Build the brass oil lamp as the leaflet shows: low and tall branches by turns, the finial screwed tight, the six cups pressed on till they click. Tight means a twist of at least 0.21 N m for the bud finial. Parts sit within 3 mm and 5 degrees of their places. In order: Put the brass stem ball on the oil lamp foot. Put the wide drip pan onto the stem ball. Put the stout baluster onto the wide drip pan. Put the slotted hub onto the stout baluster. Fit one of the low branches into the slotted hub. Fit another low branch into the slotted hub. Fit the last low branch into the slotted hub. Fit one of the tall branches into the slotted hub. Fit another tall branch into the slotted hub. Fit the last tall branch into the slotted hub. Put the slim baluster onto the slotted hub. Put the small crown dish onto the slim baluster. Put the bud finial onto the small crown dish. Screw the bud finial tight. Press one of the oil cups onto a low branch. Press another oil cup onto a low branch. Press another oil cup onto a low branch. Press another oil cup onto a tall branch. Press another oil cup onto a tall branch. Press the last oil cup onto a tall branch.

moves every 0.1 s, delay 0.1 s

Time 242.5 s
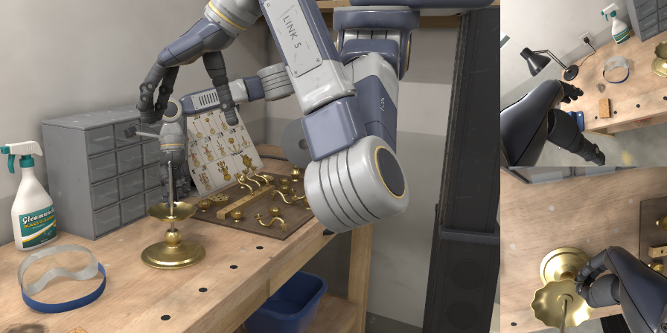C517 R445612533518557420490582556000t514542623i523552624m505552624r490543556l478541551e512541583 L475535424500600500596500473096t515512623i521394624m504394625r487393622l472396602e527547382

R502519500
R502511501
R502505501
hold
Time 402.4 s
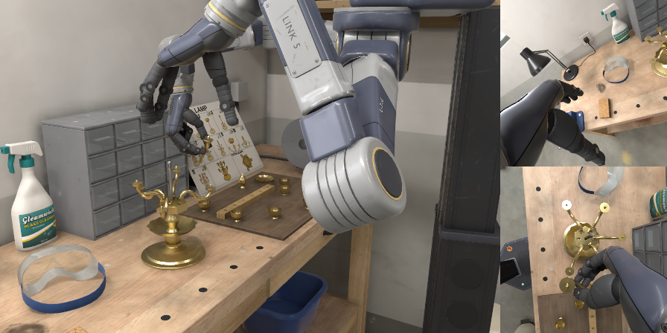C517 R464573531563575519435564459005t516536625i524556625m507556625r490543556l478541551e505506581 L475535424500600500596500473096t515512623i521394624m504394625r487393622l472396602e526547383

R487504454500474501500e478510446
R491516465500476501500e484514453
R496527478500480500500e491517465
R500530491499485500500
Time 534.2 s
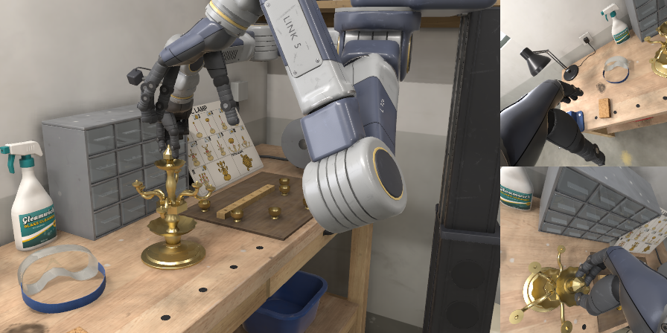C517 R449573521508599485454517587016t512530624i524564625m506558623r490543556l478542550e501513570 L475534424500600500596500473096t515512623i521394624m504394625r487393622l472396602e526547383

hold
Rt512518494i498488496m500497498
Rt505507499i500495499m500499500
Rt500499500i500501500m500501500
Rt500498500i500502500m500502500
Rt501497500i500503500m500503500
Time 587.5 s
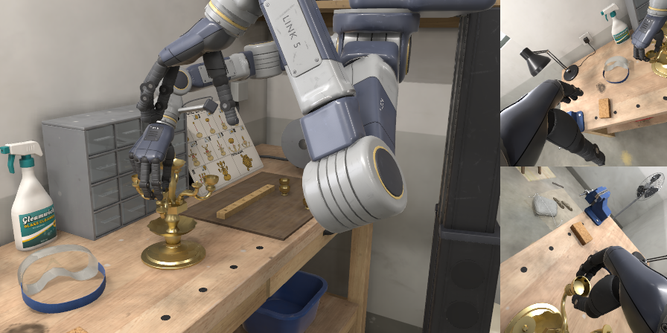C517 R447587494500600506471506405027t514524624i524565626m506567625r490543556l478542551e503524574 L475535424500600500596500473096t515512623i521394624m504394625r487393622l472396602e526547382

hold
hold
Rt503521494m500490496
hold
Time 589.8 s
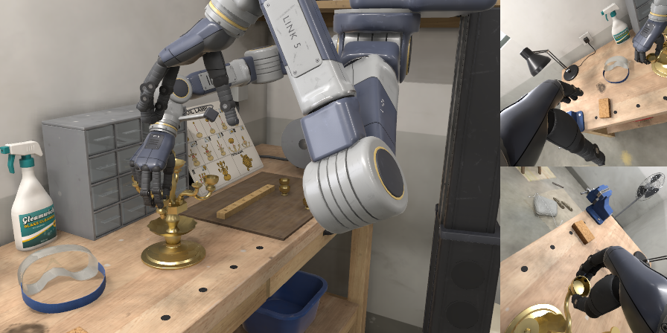C517 R447592494500600505471505404028t515524624i524566625m506567625r490543556l478542551e503528574 L475535424500600500596500473096t515512623i521394624m504394625r487393622l472396602e526547382

R502502502t500499500i500501500m500501500
Rt500498500i500502500m500502500
Rt500497500i499503500m500503500
R501498501t500496500i500504500m500504500
R501492500t500493500i500510500m500508500r500498504l501498502e498493498
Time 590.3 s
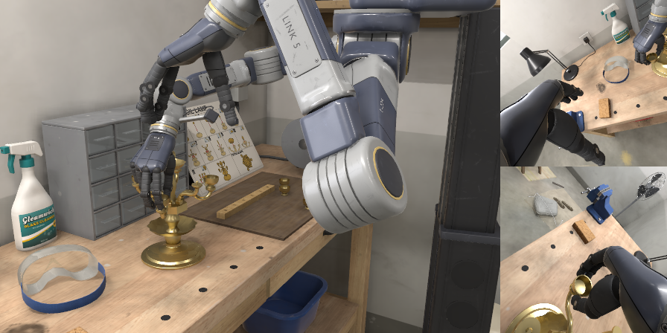C517 R447592495500600505471505404034t515521624i524569625m506571625r490543556l478542551e504528575 L475535424500600500596500473096t515512623i521394624m504394625r487393622l472396602e526547382

R501486500t500495500i500508500r500499504l500499503e498490499
R502485500r500498507l501498506e498490500
R502487500l500499505e498495499
Rr500500504l500499502e499497499
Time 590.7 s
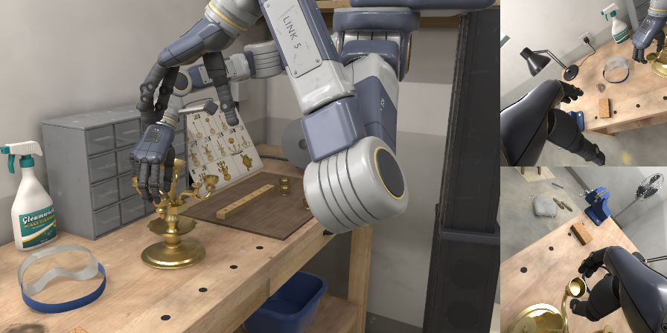C517 R447587494500600505471505404046t515516624i524577625m506577625r490541562l479540556e503524575 L475535424500600500596500473096t515512623i521394624m504394625r487393622l472396602e527547382

Rr500500502l500500502
R501499501r500500502
hold
Rr500500502l500500501
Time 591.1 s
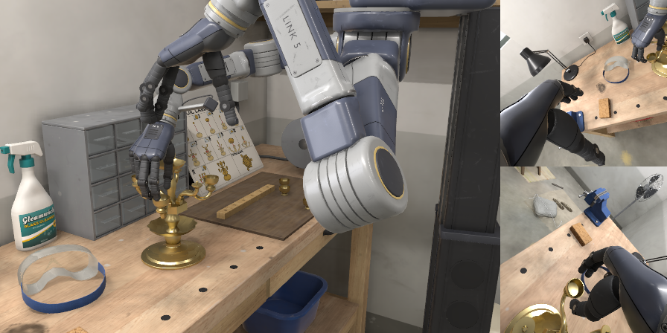C517 R447586494500600505471505404046t515516624i524577625m506577625r490541565l478540558e503523575 L475535424500600500596500473096t515512623i521394624m504394625r487393622l472396602e527547382

Rl500500501
R504497503t500498500i500503500m500502500
R508493506500501500500
R516489513500504500500i500502500m500502500
R525486522500506500500
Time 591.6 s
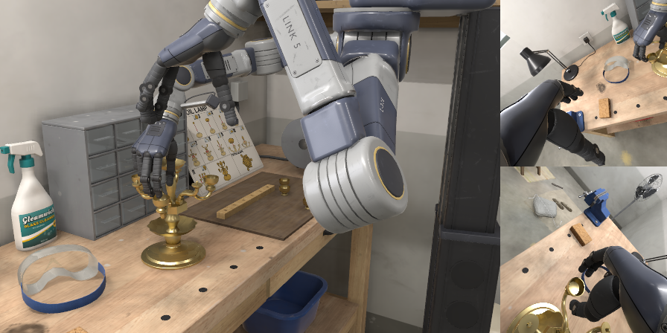C517 R450584497501600505468505405050t514514624i524580625m507579625r490541566l478540559e505521580 L475535424500600500596500473096t515512623i521394624m504394625r487393622l472396602e527547382

R532485532499508500500
R537486540499510500500e530482546
R538490546500511500500e536482545
R534495550500511499500e541489542
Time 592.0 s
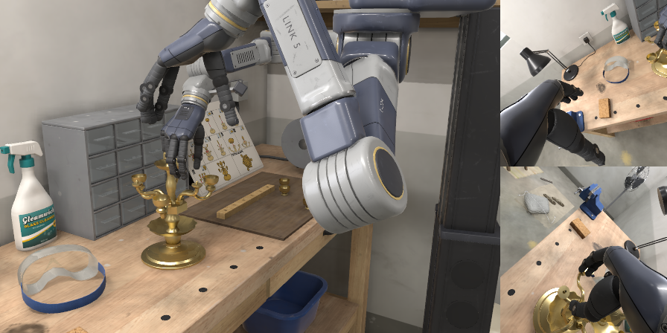C517 R465578514500600505455504411050t514514624i524580625m507580625r490541566l478540559e517514599 L475535424500600500596500473096t515512623i521394624m504394625r487393622l472396602e526547382

R530500552499512499500e546493539
R527504553500513500500e550497536
R526505555500513500500e553499530
R525506555499513499500e555498525
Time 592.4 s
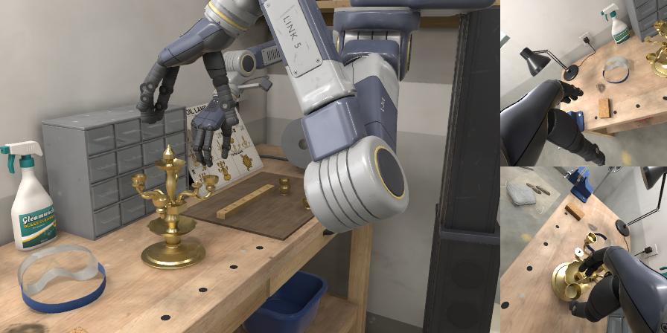C517 R476579537501600503439503421050t514514624i524580625m507580625r490541566l478540559e540512616 L475535424500600500596500473096t515512623i521394624m504394625r487393622l472396602e527547382

R524508555500514499500e556500520
R522509555500514500500e555501514
R522510555500514500500e556503510
R522510555500514500500e553503504
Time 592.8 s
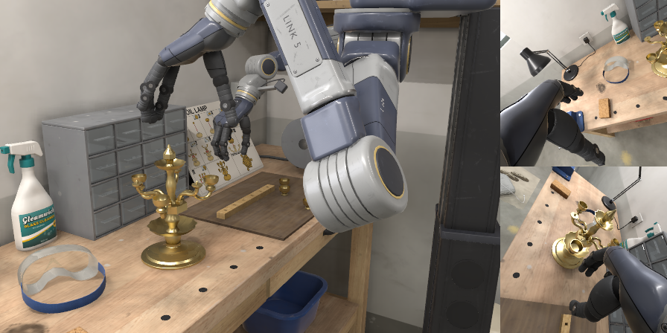C517 R486583562502600502423503436050t514514624i524580625m507580625r490541566l478540559e565513623 L475534424500600500596500473096t515512623i521394624m504394625r487393622l472396602e527547382

R523512554500514500500e553505500
R523513554500514500500e549507496
R523515553500514500500e544507493
R523517553500514500500e540508491
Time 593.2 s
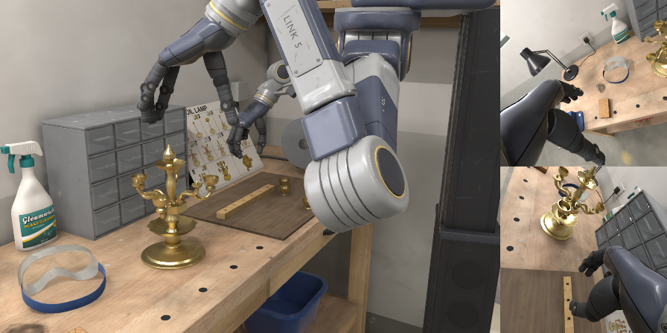C517 R495589586502600501411502454050t514514624i524580625m507580625r490541566l478540559e587516622 L475534424500600500596500473096t515512623i521394624m504394625r487393622l472396602e527547382

R523518553500514500500e537512489
R523519552500514501500e531513488
R523520551500513501500e526513488
R524522550500513500500
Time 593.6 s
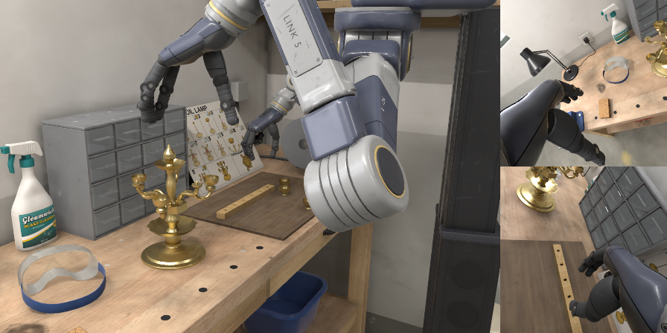C517 R505598609501600500404501474050t514514624i524580625m507580625r490541566l478540559e602521617 L475534424500600500596500473096t515512623i521394624m504394625r487393622l472396602e527547382

R524524549500513500500
R524524549501512500500e514519489
R524523548501511500500e509517491
R523523547500511500500e504520492
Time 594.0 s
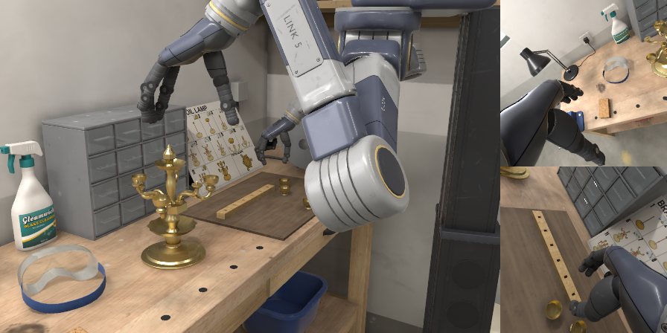C517 R515608631501600500400501492050t514514624i524580625m507580625r490541566l478540559e608530612 L475534424500600500596500473096t515512623i521394624m504394625r487393622l472396602e527547382

R520522541500509500500e501517494
R516518531501507501500
R511513520501504501500
R506509510501503500500
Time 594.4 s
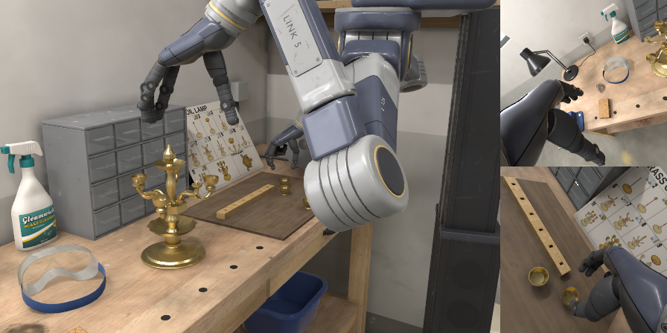C517 R521617646500600500400500503050t514514624i524580625m507580625r490541566l478540559e608538609 L475534424500600500596500473096t515512623i521394624m504394625r487393622l472396602e526547382

R502505503
hold
hold
hold
hold
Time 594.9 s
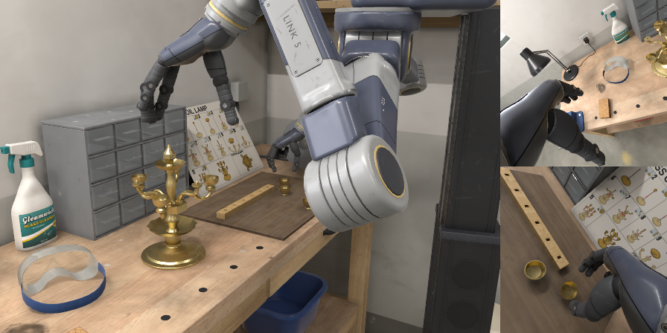C517 R522618647500600500400500504050t514514624i524580625m507580625r490541566l478540559e608539609 L475534424500600500596500473096t515512623i521394624m504394625r487393622l472396602e526547382

hold
R501500498
hold
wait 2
R501506499t501506500i500495500m500495500
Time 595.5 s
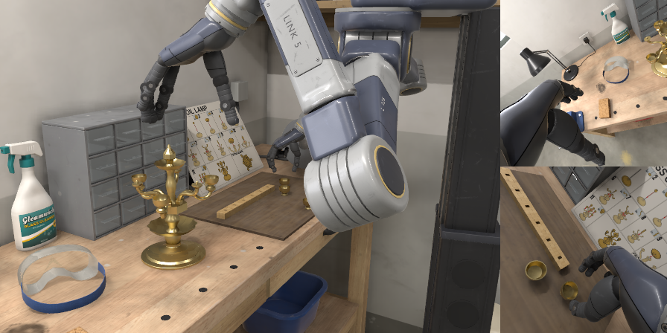C517 R522618646500600500400500504050t514514624i524580625m507580625r490541566l478540559e608539609 L475534424500600500596500473096t515512623i521394624m504394625r487393622l472396602e526547382

R502513499
R502517499i500495500
R501516499500500500500t500504500i500495500m500495500
R501514499i500495500e495506500
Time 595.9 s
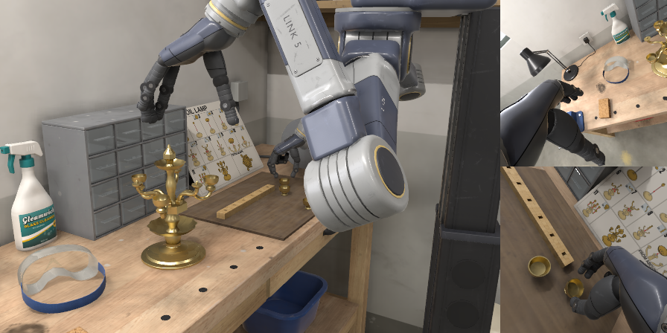C517 R522625646500600500400500504039t515520624i524574626m506574625r490541566l478540559e606543608 L475534424500600500596500473096t515512623i521394624m504394625r487393622l472396602e526547382

R501511500t500503500i500495500m500495500
R501506499t500503500i500495500m500495500
Rt500503500i500494500
Rt500503500i500494500m500495500
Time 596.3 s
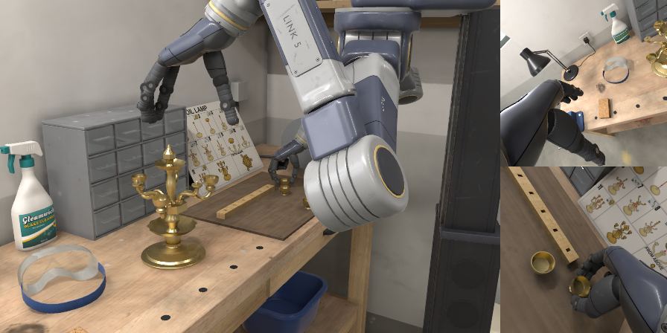C517 R522628646500600500400500504031t515522624i524568626m506569625r490541566l478540559e605545608 L475534424500600500596500473096t515512623i521394624m504394625r487393622l472396602e526547382

Ri500498499m500499499
Rt501512497i499495498m500496498r500500497l501500498
Rt502521495i499492497m499493497
Rt502522494i499491497m499492497l501500497
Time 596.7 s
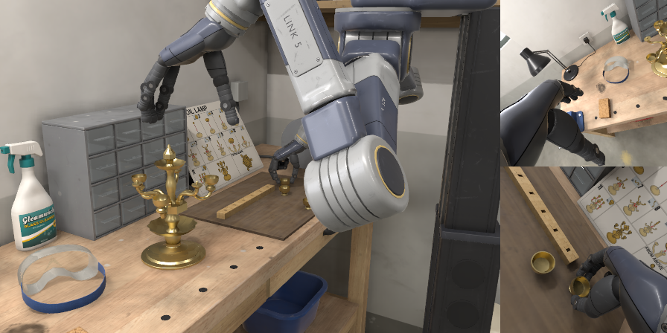C517 R522628646500600500400500504028t515524624i524567625m506568625r490541564l479540558e605545608 L475534424500600500596500473096t515512623i521394624m504394625r487393622l472396602e526547382

Ri498489497m500490497r500500497
Rl500500498
Rr500500497l500500498
R501498500r500500497l500500498
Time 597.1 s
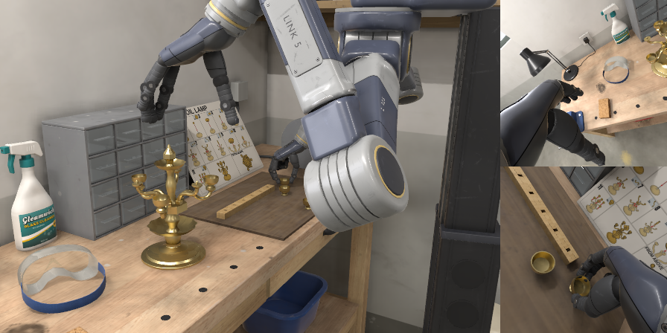C517 R522628646500600500400500504027t516525624i524567625m506567625r490541561l479540555e605545608 L475534424500600500596500473096t515512623i521394624m504394625r487393622l472396602e526547382

R500493500
R499486498r500500497l500501498
R493480493
R485477485499500500500
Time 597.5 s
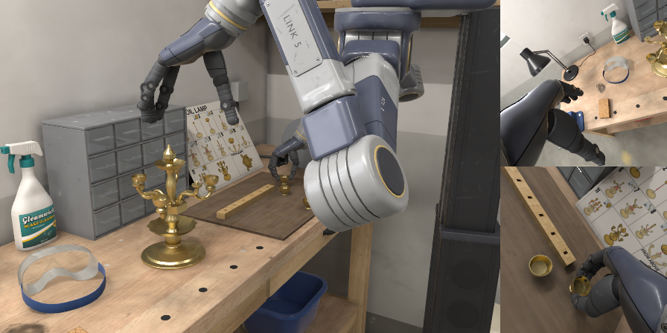C517 R520623645500600500400500504027t516525624i524567625m506567625r491540558l479540553e606541609 L475534424500600500596500473096t515512623i521394624m504394625r487393622l472396602e526547382

R477475474r499501498l500501498e496476512
R471475463499500500500e492470515
R469476457
R469477455499500500500r500502499
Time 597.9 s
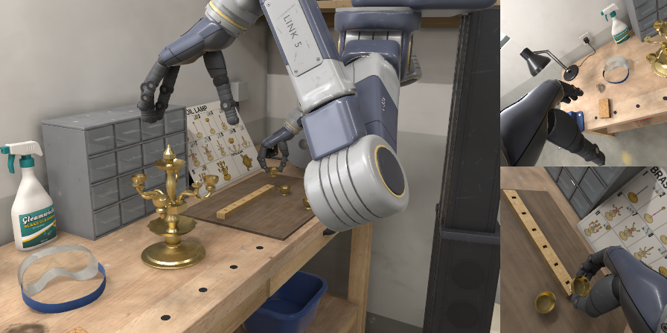C517 R509613630500600499400500504027t516525624i524567625m506567625r490541556l478541551e603529615 L475534424500600500596500473096t515512623i521394624m504394625r487393622l472396602e526547382

R469477454498500500500
R469477454e472475514
R469478455498500500500e470481512
R469478455
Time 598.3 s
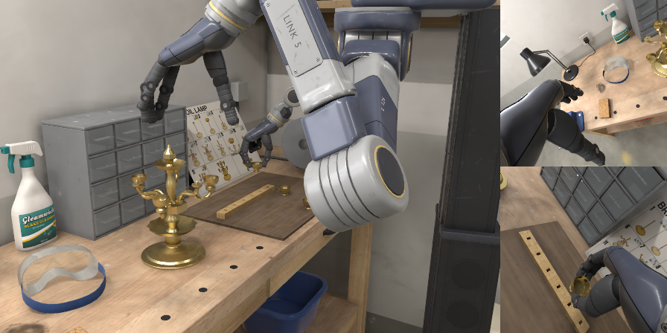C517 R495603610501600497400501503027t516525624i524567625m506567625r490543556l478541551e591519621 L475534424500600500596500473096t515512623i521394624m504394625r487393622l472396602e527547382

R469478454498500501500
R470478454
R470478454499500500500e462505504
R469479454499500500500e456505502
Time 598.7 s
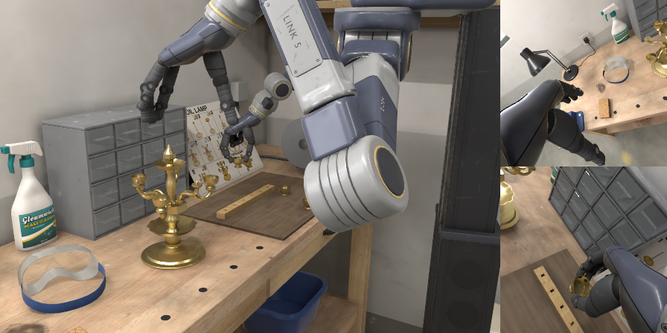C517 R481594590500600495400501503027t516525624i524567625m506567625r490543556l478541551e576521623 L475534424500600500596500473096t515512623i521394624m504394625r487393622l472396602e527547382

R469479454499500500500e453505499
R470479454499500500500e451501496
R470479454e448498492
R470479454e447497488
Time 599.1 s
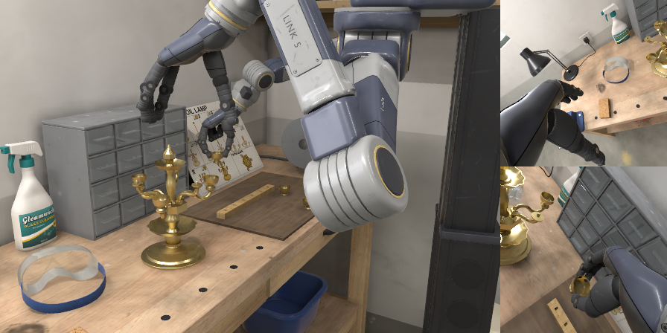C517 R467585569501600494400501503027t516525624i524567625m506567625r490543556l478541551e555521621 L475534424500600500596500473096t515512623i521394624m504394625r487393622l472396602e527547382

R470480454e446495483
R470480454e448494479
R472481456e452492476
R475485460e459492476
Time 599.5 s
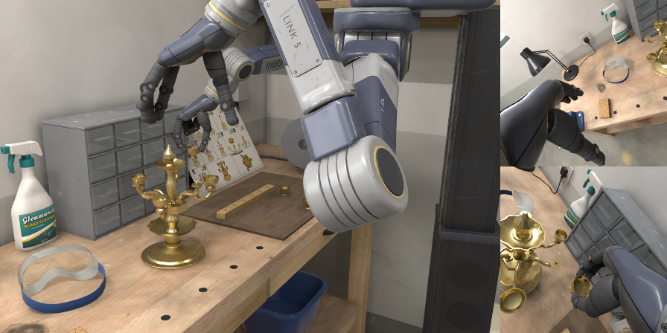C517 R454576549501600494400501503027t516525624i524567625m506567625r490543556l478541551e532518611 L475535424500600500596500473096t515512623i521394624m504394625r487393622l472396602e527547382

R483494472
R491502485
R497506495
R501507499
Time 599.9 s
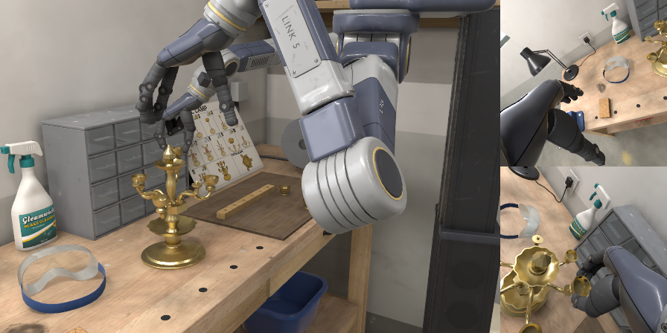C517 R448576540501600494400501503027t516525624i524567625m506567625r490543556l478541551e524519605 L475535424500600500596500473096t515512623i521394624m504394625r487393622l472396602e526547382

R502505501
Rt500520494
hold
hold
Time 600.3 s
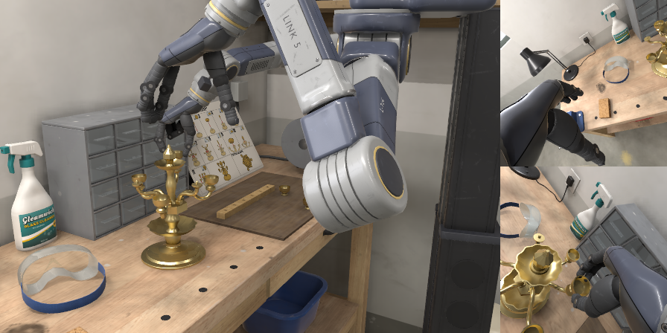C517 R449578540500600494400501503027t515525624i524567625m506568625r490543556l478541551e524520605 L475535424500600500596500473096t515512623i521394624m504394625r487393622l472396602e526547382

hold
hold
R502499502
hold
hold
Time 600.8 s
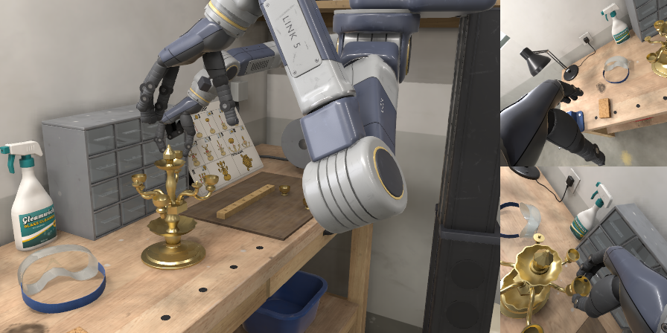C517 R449578541500600494400501503027t514525624i524567625m506568625r490543556l478541551e524520605 L475535424500600500596500473096t515512623i521394624m504394625r487393622l472396602e526547382

hold
R501501501t502520494
R501502500
R501503500501500500500
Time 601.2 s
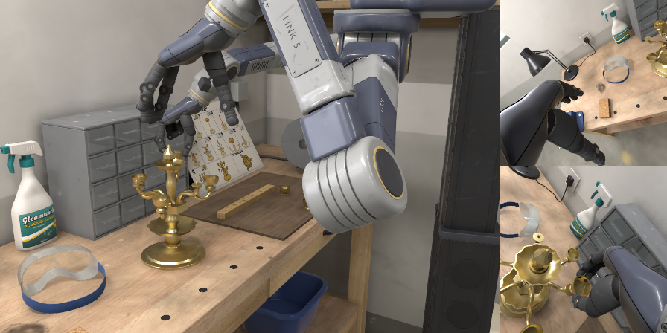C517 R449578541500600494400501503027t514525624i524567625m506568625r490543556l478541551e524520605 L475535424500600500596500473096t515512623i521394624m504394625r487393622l472396602e526547382

R501504500
R501504500
R502504500
R502504500
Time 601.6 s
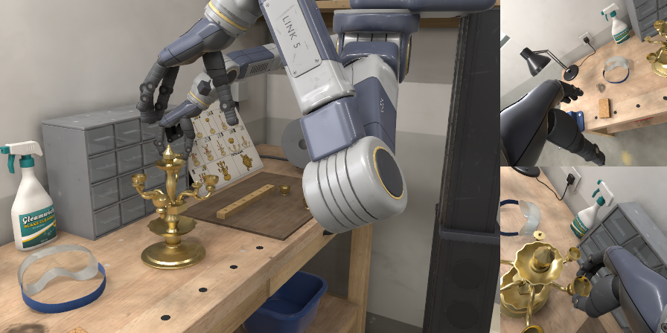C517 R448580540501600495400501503027t515525624i524567625m506568625r490543556l478541551e524521605 L475535424500600500596500473096t515512623i521394624m504394625r487393622l472396602e526547382

R501504501
R501504501t503520494
R502503500
R501499501
